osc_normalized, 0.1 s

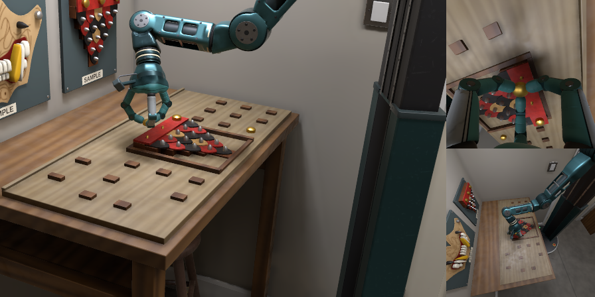R 502 -38 83, 0 0 -100, 28 -96 0, 21, tips 0 -19 136, 16 9 136, -16 9 135. Base. Camera 336 1295 601, -2 -92 -39, -100 -1 7

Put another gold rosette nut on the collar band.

[0.001, -0.001, -0.027, 0.000, 0.000, 0.000, 0.92, 0.000, 0.000, 0.000, 0.000, 0.000, 0.006, 0.000, 0.000, 0.000, 0.000, 0.000, 0.000]
